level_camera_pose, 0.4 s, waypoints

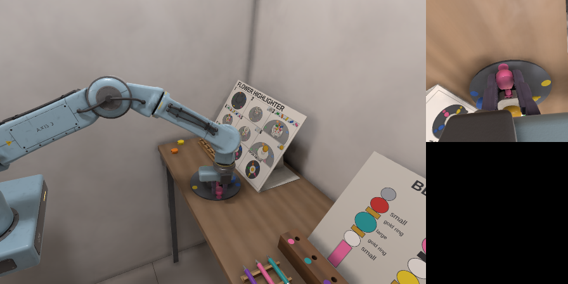R 49 560 639, 0 100 0, -99 0 -12, 23. Base. Camera 596, 2 51 86, 100 -3 0
R512640410500600500401500488023 B500500500

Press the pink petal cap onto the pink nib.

R512640414500600500401500488017
